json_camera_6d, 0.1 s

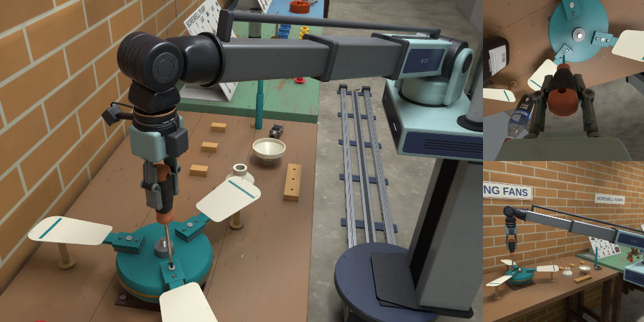R -131 53 737, -2 84 54, 48 -47 75, 34. Base. Camera 1601, 2 -84 -54
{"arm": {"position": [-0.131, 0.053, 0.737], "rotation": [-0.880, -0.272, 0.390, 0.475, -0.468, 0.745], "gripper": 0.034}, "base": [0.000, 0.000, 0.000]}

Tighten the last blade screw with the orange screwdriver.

{"arm": {"position": [-0.130, 0.053, 0.739], "rotation": [-0.627, -0.432, 0.647, 0.778, -0.327, 0.536], "gripper": 0.025}, "base": [0.000, 0.000, 0.000]}
